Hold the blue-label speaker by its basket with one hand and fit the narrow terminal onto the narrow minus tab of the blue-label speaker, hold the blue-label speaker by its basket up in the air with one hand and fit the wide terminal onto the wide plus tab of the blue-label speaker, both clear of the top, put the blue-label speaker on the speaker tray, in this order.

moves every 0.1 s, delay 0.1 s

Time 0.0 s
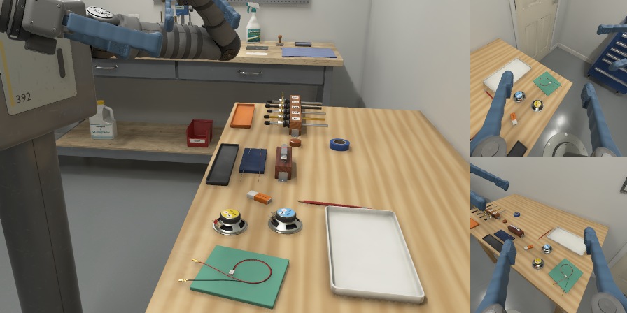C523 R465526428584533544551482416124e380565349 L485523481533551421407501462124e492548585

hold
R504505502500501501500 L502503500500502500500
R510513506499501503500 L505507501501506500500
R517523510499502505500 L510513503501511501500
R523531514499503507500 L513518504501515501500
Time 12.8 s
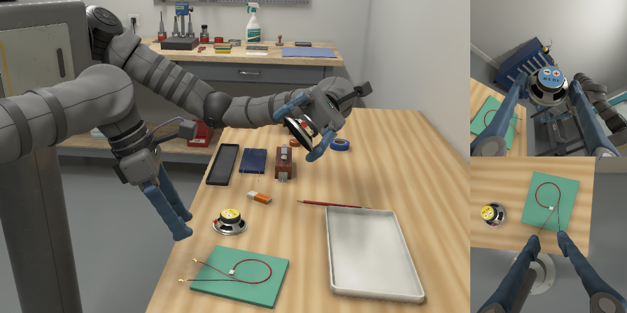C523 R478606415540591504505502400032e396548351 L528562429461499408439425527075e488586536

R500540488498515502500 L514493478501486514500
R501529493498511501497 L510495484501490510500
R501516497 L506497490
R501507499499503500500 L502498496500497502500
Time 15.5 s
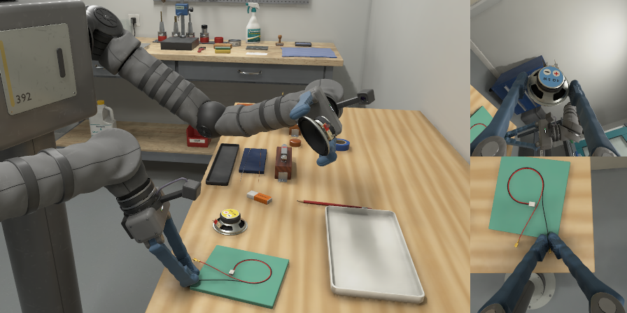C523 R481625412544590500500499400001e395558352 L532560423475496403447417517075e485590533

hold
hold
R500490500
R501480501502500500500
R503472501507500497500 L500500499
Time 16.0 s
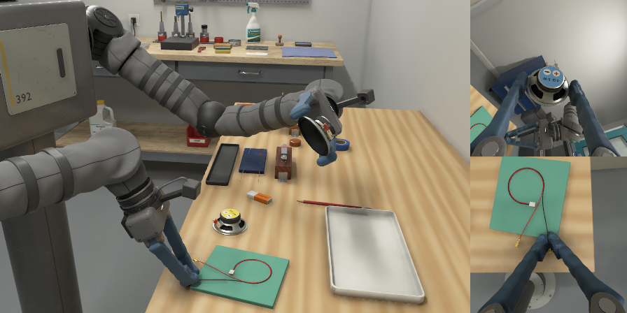C523 R482623412544590500500500400001e395557352 L532560423475496403447417517075e485590533

R504473501513500495500
R506474501518500492500 L499499498500500501500
R507475500521500491500 L499499499
R510474500522500490500
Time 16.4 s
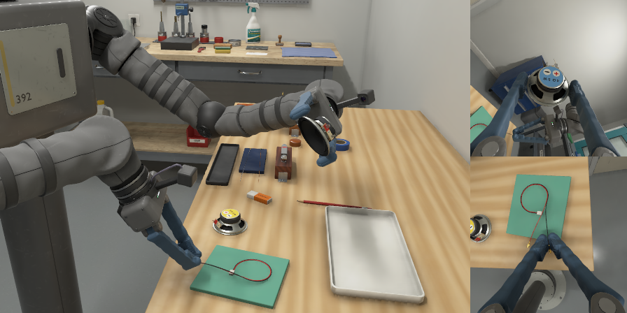C523 R483614413551585515501517402001e386558349 L532560423475496403448417517075e485590533

R512474499522501489500 L500500499500499500500
R515473499522501489500
R516472498522501489500
R519471497522501489500 L500499499
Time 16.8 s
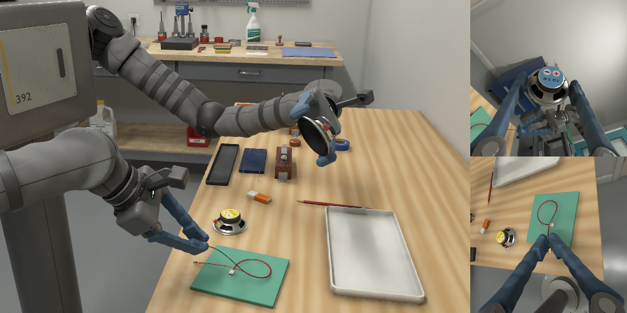C523 R488605412560572535503541409001e376562347 L532560422476496403448416517075e485590533

R521470497522501489500 L500499499500499501500
R523469496522501489500
R525468496522502489500 L499500499
R527467495522502489500 L499499499
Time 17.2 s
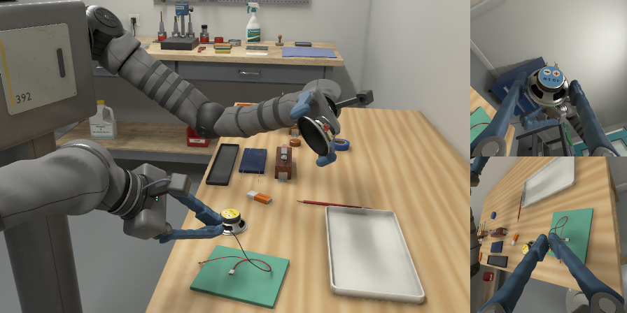C523 R495594411569553550509562422001e373566348 L532560422477495403448416516075e485591533

R530466495522503489500
R532466494521503489500 L500499498499499501500
R534465494521503489500
R536465494521503488500
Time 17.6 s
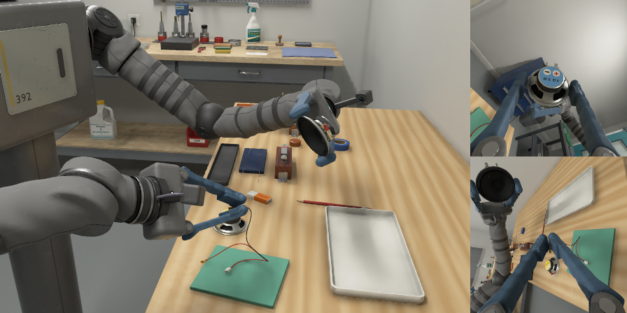C523 R506583409575531558515578439001e376573351 L532560421477495403449416516075e484591533

R538464494521503488500 L499499499
R541463494521504487500 L499499499500499501500
R543462494521504487500 L499499498
R545463495520504487500 L500500498500499501500
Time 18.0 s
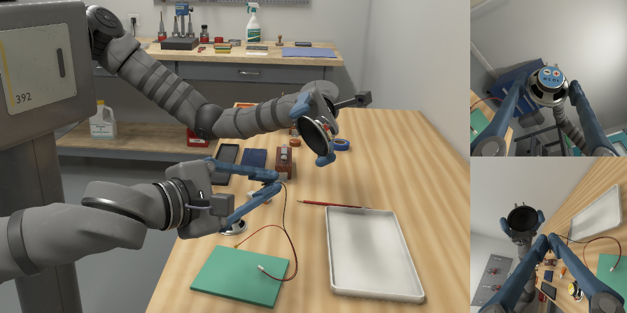C523 R519570407580505560526587458001e386583360 L531559421478494403449415516075e484592533

R546463496520504487500 L500500498
R545466499518504487500 L500500498500499501500
R543468501517505486500 L499499498
R537474505514505487500 L499499498499499501500
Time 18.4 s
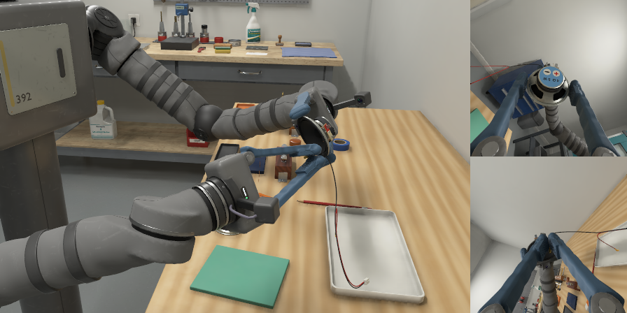C523 R534558406581480556539589476001e401591374 L531559420479494402450415516075e483592532

R530480508511504488500 L499499498499499501500
R521487510508503491500
R514492511505502493500 L499499499
L499499499500499500500
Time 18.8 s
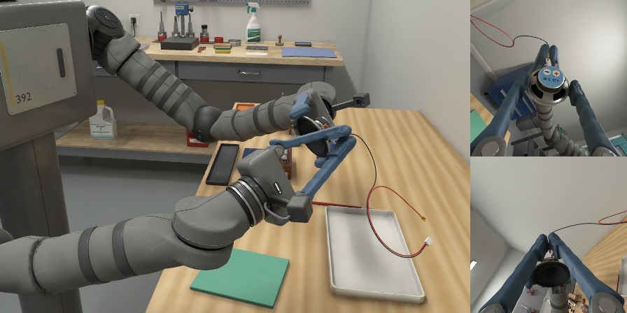C523 R543553408579465550548586484001e410595387 L531559420480493402451414516075e483593532

R503498505
hold
hold
R500500501
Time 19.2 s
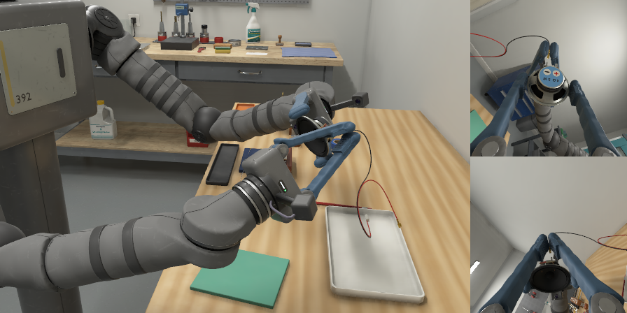C523 R544553410579463549550585484001e411595388 L531559420481493402451414515075e482593532

hold
hold
hold
hold
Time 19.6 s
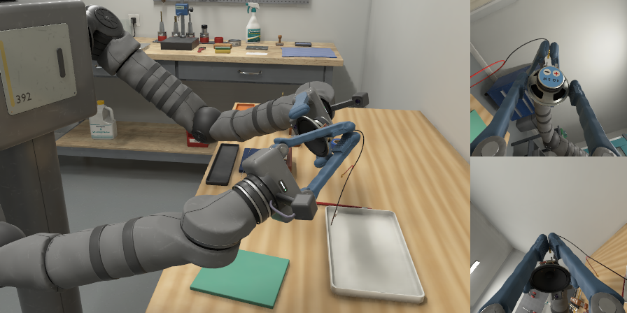C523 R544553410579463549550585484001e411595389 L531559420481493402451414516075e482593532

hold
hold
hold
hold
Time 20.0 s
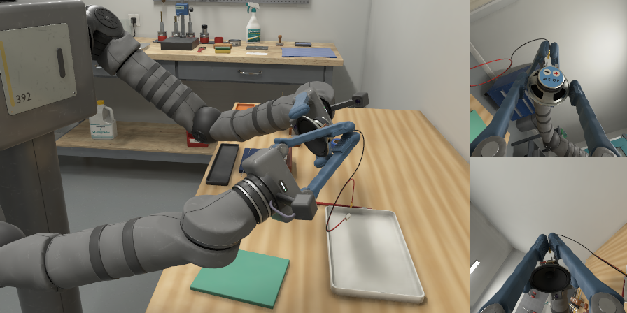C523 R544553410579463549550585484001e411595389 L531559420481493402451414516075e482593532

hold
hold
hold
hold
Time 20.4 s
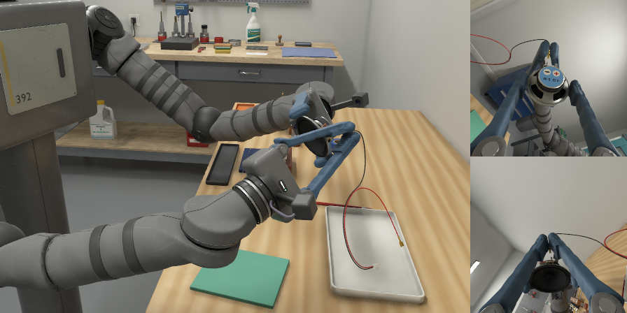C523 R544553410579463549550585484001e411595389 L531559420481493402451414516075e482593532

hold
hold
hold
hold
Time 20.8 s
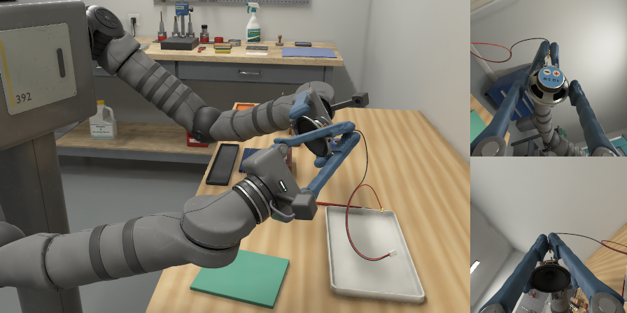C523 R544553410579463549550585484001e411595389 L531559420481493402451414516075e482593532

hold
hold
hold
hold
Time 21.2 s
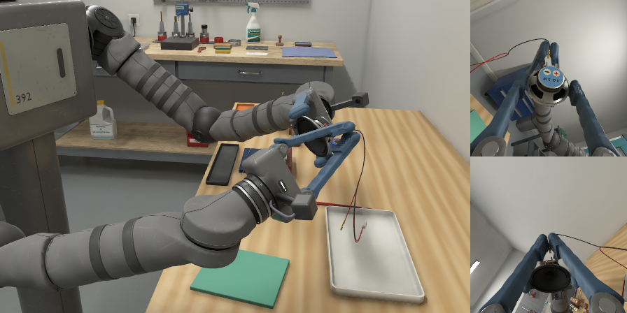C523 R544553410579463549550585484001e411595389 L531559420481493402451414516075e482593532

hold
hold
hold
hold
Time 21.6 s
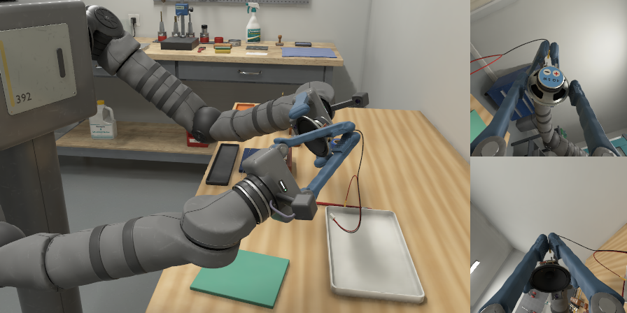C523 R544553410579463549550585484001e411595389 L531559420481493402451414516075e482593532

hold
hold
hold
hold
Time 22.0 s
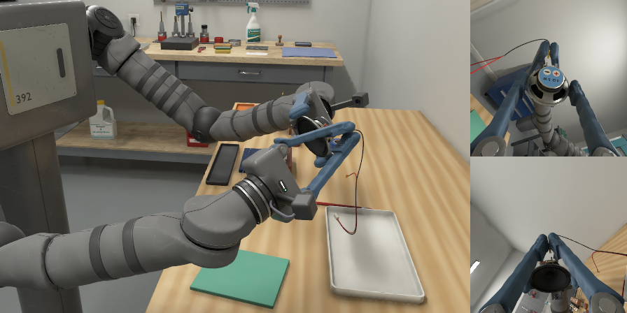C523 R544553410579463549550585484001e411595389 L531559420481493402451414516075e482593532

hold
hold
hold
hold
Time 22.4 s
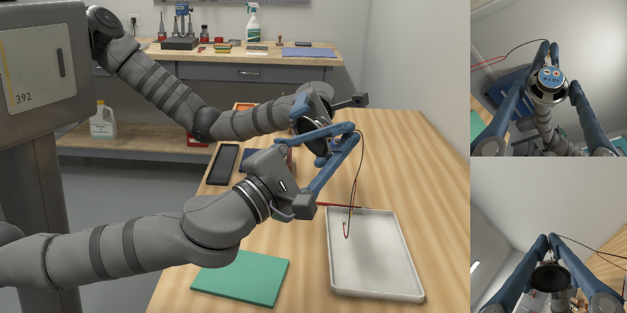C523 R544553410579463549550585484001e411595389 L531559420481493402451414516075e482593532

hold
hold
hold
hold
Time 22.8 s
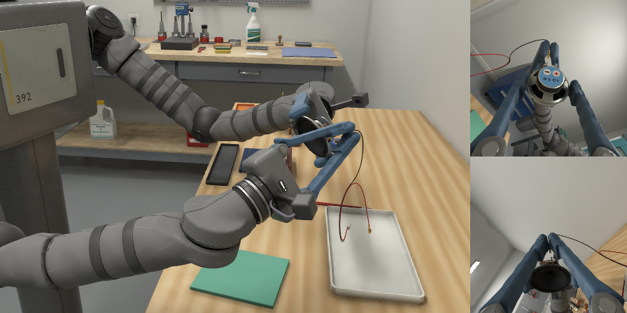C523 R544553410579463549550585484001e411595389 L531559420481493402451414516075e482593532

hold
hold
hold
hold
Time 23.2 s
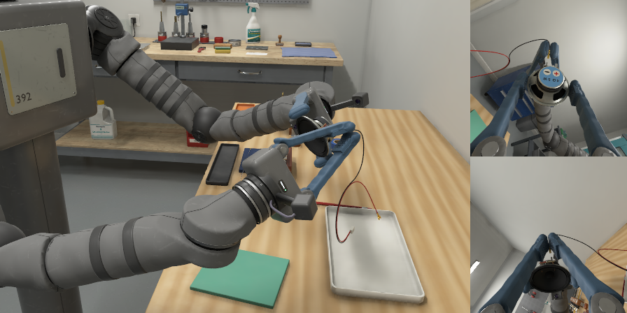C523 R544553410579463549550585484001e411595389 L531559420481493402451414516075e482593532

hold
hold
hold
hold
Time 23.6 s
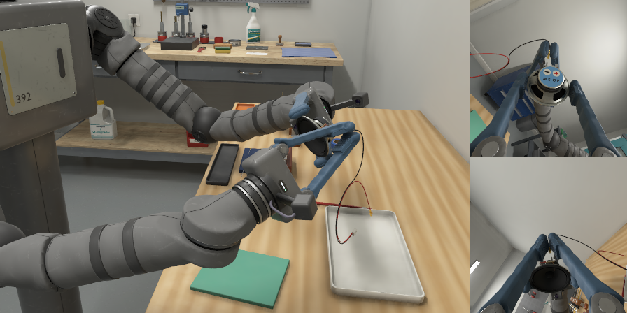C523 R544553410579463549550585484001e411595389 L531559420481493402451414516075e482593532

hold
hold
hold
hold
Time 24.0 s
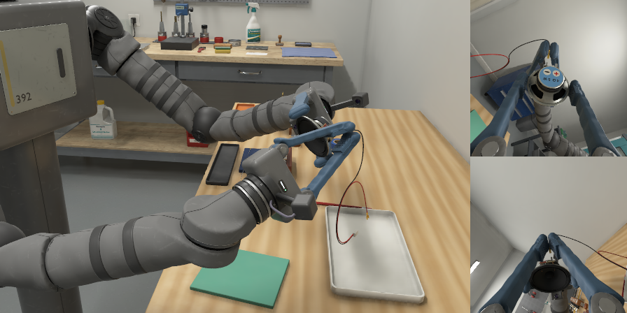C523 R544553410579463549550585484001e411595389 L531559420481493402451414516075e482593532

hold
hold
hold
R499500500499500501500
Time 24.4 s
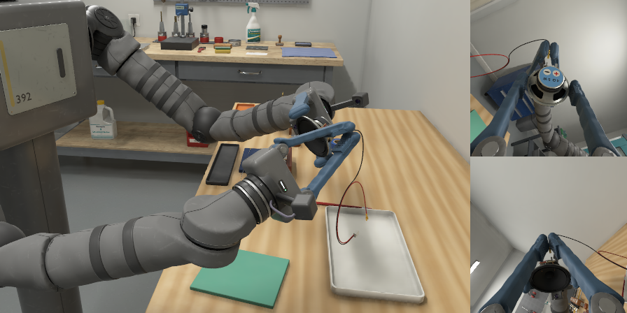C523 R544553410579463549550585484001e411595389 L531559420481493402451414516075e482593532

R499501500498499502500
R499501500497499502500
R499502501496499502500
R498502501
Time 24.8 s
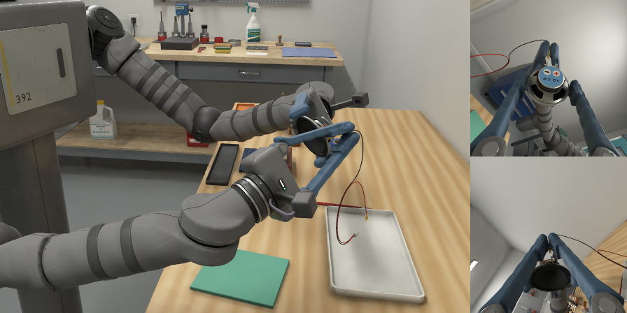C523 R543553410579466551548586482001e411594386 L531559420481493402451414516075e482593532

R498502501
R498502502
R498502502
R497502502
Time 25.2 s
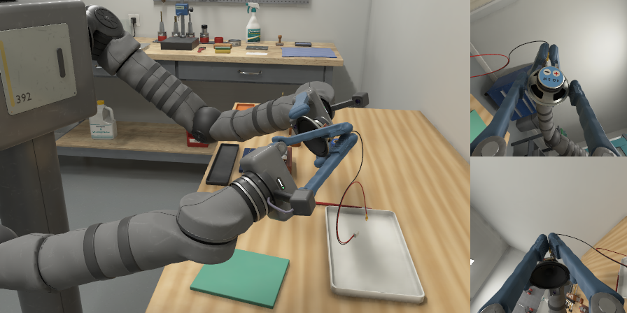C523 R543554410579467551547586481001e410594385 L531559420481493402451414516075e482593532

R496503503
R496504504
R496504504500499501500 L501499500
R495505505
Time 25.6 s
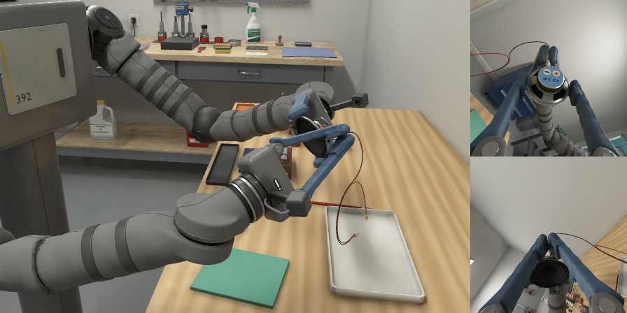C523 R542554411580467551547586481001e409595386 L531560420481494402451414515075e482593532

R495505505
R494506506
R494506506
R495506506
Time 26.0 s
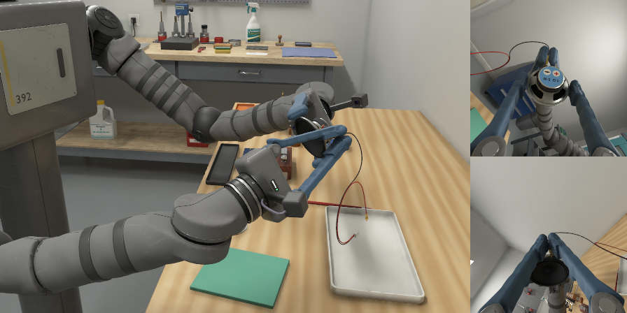C523 R541555412580468551547586481001e408596385 L530560420480494402451414515075e482593533

hold
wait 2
R498502503
R499501502
R500499501
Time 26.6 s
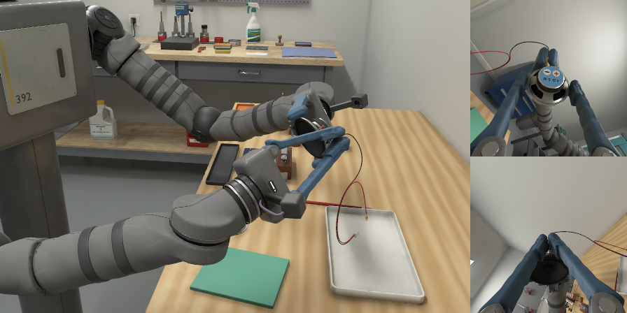C523 R541555412580468551547586481001e408596385 L530560420480494402451414515075e482593533

R501499500500499500500
R501498499
R502497499500500499500
hold
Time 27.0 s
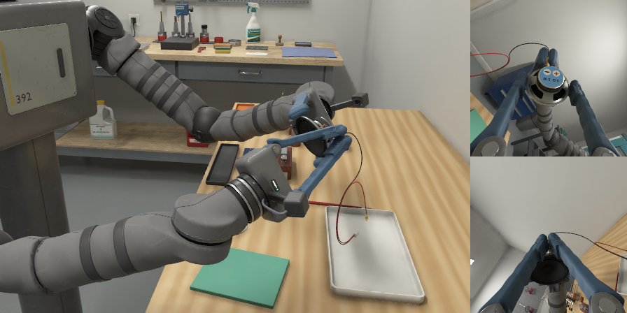C523 R541555411579468552547586482001e409595385 L531559420481493402451414516075e482593532

R501498499
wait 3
R500500499500500500510
R500500499500500500503
hold
hold
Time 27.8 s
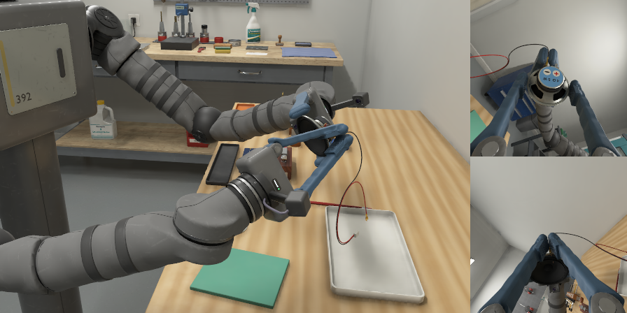C523 R542554411579467552548586481006e409595385 L531559420481493402451414516075e482593532

R500500501
hold
R499500500
R495501494
R491502487
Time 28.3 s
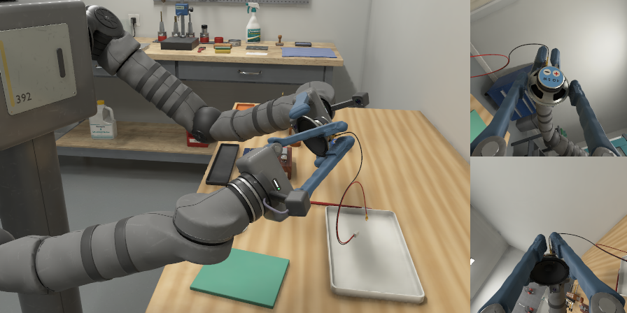C523 R541554411579467552548586481008e409595385 L531559420481493402451414516075e482593532

R488503483498500499500 L497499501500502499500
R488503484495500498500 L492498502500505498500
R487504487490500496500 L485496504501510496500
R484504488485499494500 L478494506501514494500
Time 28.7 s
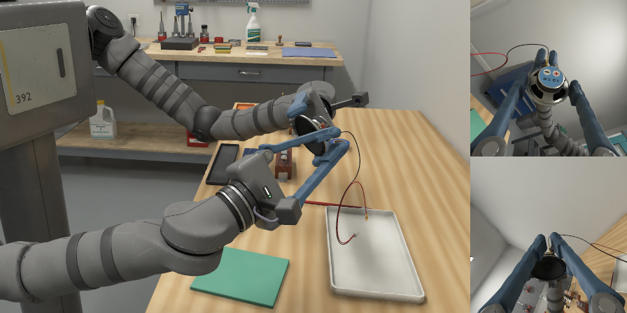C523 R537555406579468553549584477008e405595382 L529559420476494403450415518075e483592532

R479504489481499493500 L473492508501518493500
R473504490479499492500 L469491510501520492500
R467506492478499492500 L468490510502521491500
R462507492477499492500 L467490511502522491500
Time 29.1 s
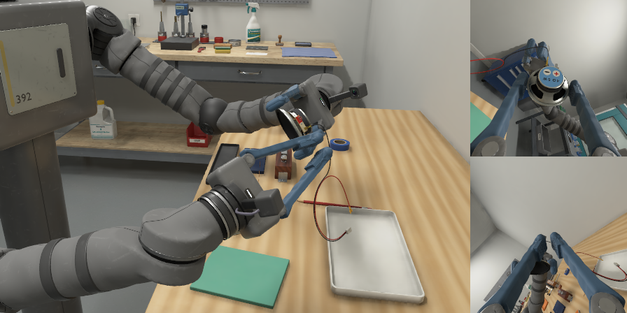C523 R529557402576475560556572459008e399593375 L519556423456498410448420528075e488585533

R458507493477499492500 L467490511502522490500
R455508494477499493504 L467491511501522491500
R452509496477499493500 L467491511501522491500
R450508497476499493506 L467491511502522491500
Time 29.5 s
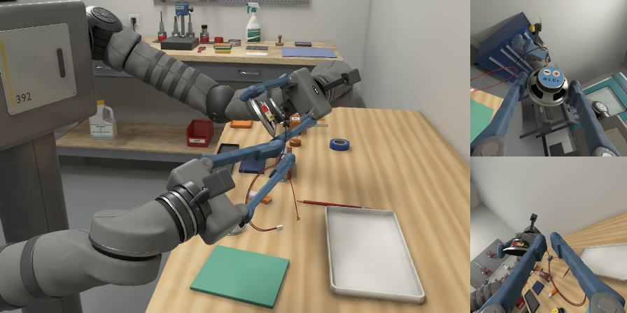C523 R514559400574486565561554442008e386592366 L508553427435505424448425540075e493576531

R449509499476498493500 L467490511502522490500
R449509500476498493507 L467490512502522490500
R450510500477498494500 L468491512502522491500
R450510501477498494500 L468491512502522491500
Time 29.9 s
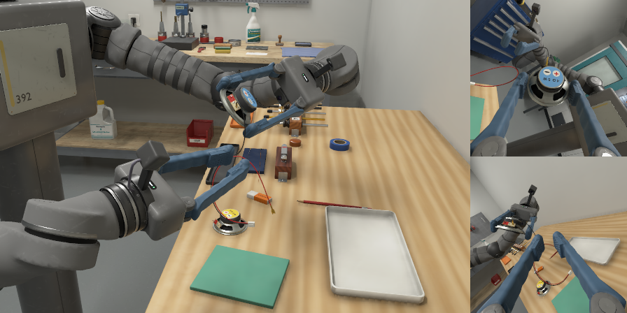C523 R497563400573500568565531430017e369588359 L497550431419514443451430552075e497567527

R452510502477498494500 L468491512501522491500e506473483
R455510503476498494505 L468490512501522491500
R458510504476497495500 L468491511501522491500
R462510505476497495500 L469491511502521491500
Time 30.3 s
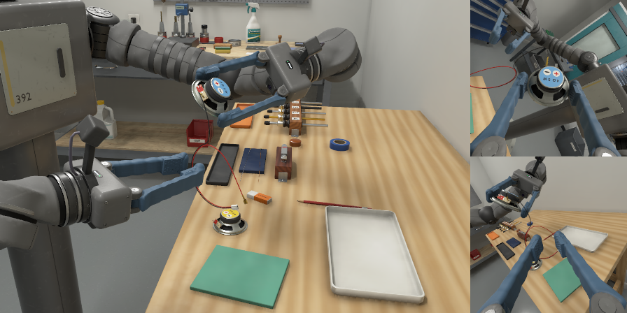C523 R481566401573514567567506426022e354581353 L486547435409524465458434562075e499557522

R468510505477497495500 L474492510502518492500
R474510506478498495504 L481494508501514494500
R479509506478497496500 L489496505
R484509507478497496500 L495498502500504499500
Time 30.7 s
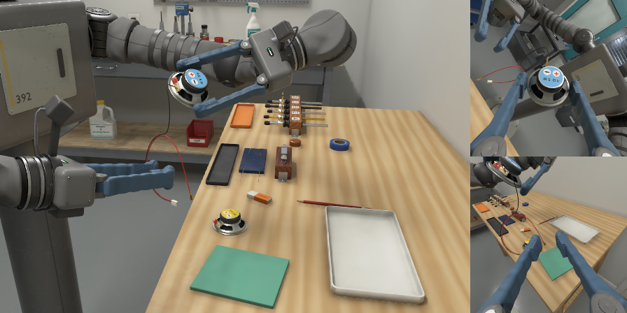C523 R471569403572528563569483429026e344572350 L479545438407532482465436568075e499550518

R492509508477497496500
R498509508478497496500
R501506505484498497500
hold
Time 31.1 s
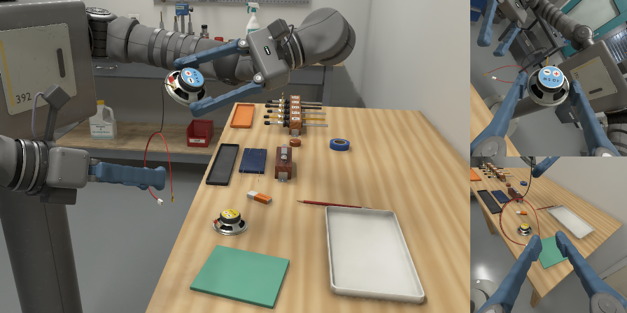C523 R470572405572540557570463438026e344566348 L478545438407532483466436569075e499549518

R500501501
hold
hold
hold
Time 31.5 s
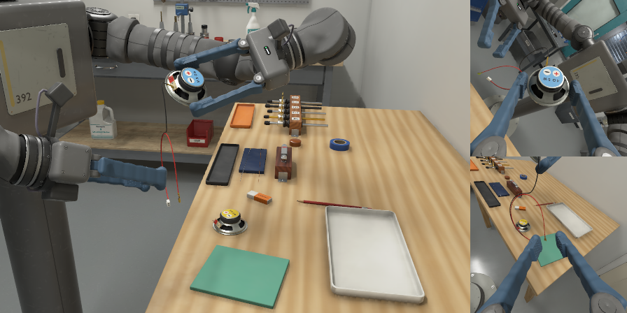C523 R470572406572541556570462439026e345566348 L478545438407532483466436569075e499549518

hold
hold
hold
hold
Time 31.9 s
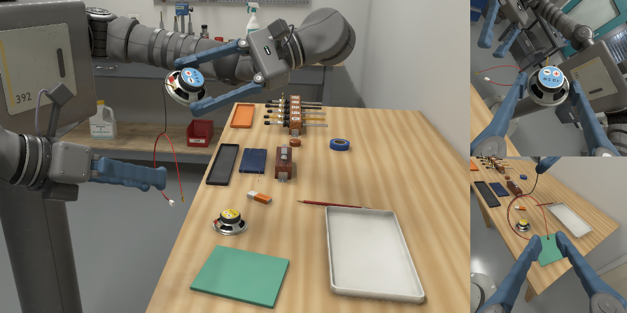C523 R470572406572541557570462439026e345566348 L478545438407532483466436569075e499549518

hold
hold
hold
hold
